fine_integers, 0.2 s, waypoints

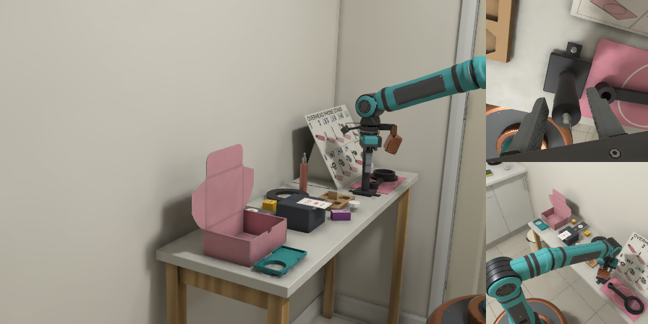R 590 111 99, 0 0 -100, 77 -64 0, 46. Camera -632 1548 558, 79 -57 -24, -58 -81 2
58971,11132,9878,28448,13311,-91,4619

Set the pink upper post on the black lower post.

58959,11123,12702,28438,13337,-78,4619
